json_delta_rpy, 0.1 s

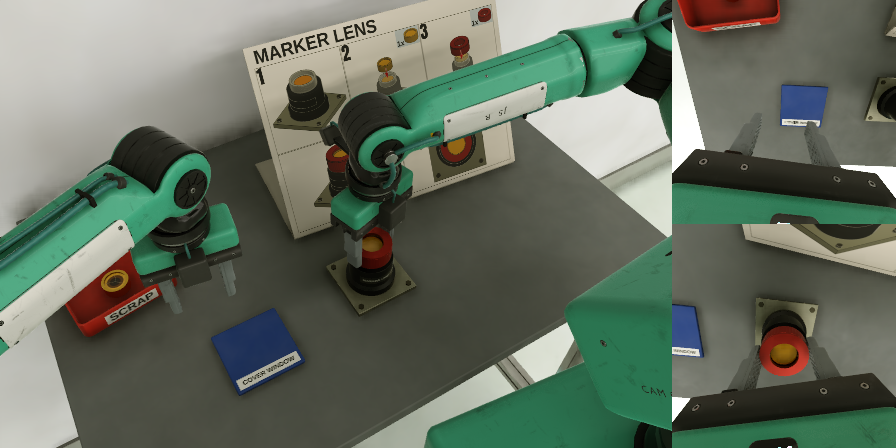R 493 43 83, 0 0 -100, 40 -91 0, 57. L 461 284 143, 0 0 -100, 0 -100 0, 56. Camera 10 278 757, 61 -23 -76, -38 -93 -2

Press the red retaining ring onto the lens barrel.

{"right": {"position": {"x": 0.2, "y": -0.6, "z": 0.0}, "rotation": {"roll": -0.1, "pitch": -0.5, "yaw": -12.6}, "grip": 0.43}}
